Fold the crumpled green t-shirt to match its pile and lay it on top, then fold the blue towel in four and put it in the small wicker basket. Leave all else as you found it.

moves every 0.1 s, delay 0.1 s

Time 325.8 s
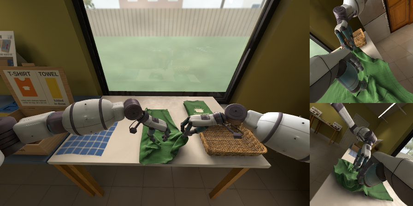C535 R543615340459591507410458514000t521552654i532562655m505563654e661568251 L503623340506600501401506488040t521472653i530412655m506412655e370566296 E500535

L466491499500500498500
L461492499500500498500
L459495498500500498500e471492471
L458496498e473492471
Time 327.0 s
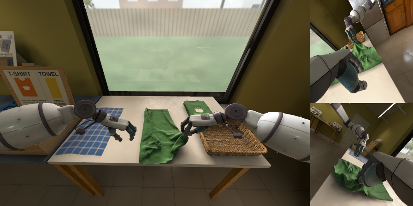C535 R543615340459591507410458514000t521552654i532562655m505563654e661568251 L457619337513599502402514487040t521472653i530412655m506412655e342559262 E500535

L489502499
L497501500500500500500
hold
hold
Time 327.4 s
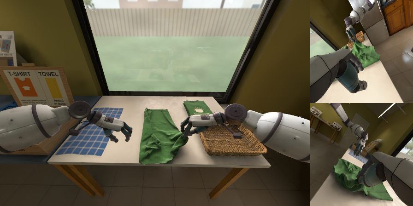C535 R543615340459591507410458514000t521552654i532562655m505563654e661568251 L453620336514599502402514487040t521472653i530412655m506412655e340559258 E500535

R494498500499500498500
R488496500499500495500
R480494500499500492500
R476493500498500490500e491492525
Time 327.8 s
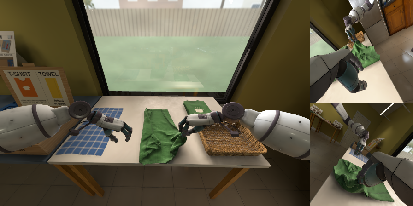C535 R539614340465593506408464514000t521552654i532562655m505563654e659567256 L453620336514599502402514487040t521472653i530412655m506412655e340559258 E500535

R473495500498500490500e488492529
R474497501499500491500
R474499500499500492500
R473500500499500493500
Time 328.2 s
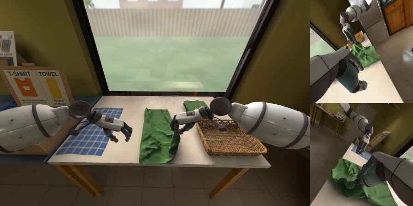C535 R528613341478598503404478515000t521552654i532562655m505563654e653565268 L453620336514599502402514487040t521472653i530412655m506412655e340559258 E500535

R473501500499500493500
R474502501499500493500
R475505501500500494500e482499525
R475508500500500495500e483499523
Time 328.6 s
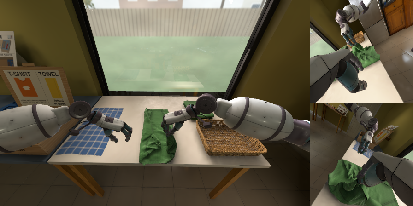C535 R517614341488599502402488515000t521552654i532562655m505563654e645566279 L453620336514599502402514487040t521472653i530412655m506412655e340559258 E500535

R477512500499500495500
R478514500499500495500
R480515500500500496500
R483517500500500497500
